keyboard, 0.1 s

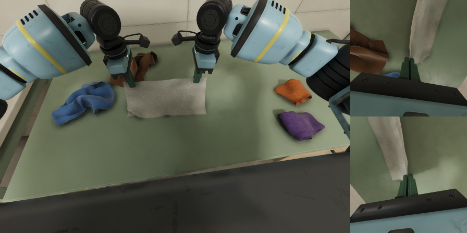R 77 369 390, -8 100 1, -6 -2 100, 2. L -155 374 374, 9 100 1, 6 0 -100, 2. Base. Head -8 58. Camera 1279, 0 85 53, 100 0 0

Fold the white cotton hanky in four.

R> d1 r13 s8 e1 L> d1 r13 s3 x1
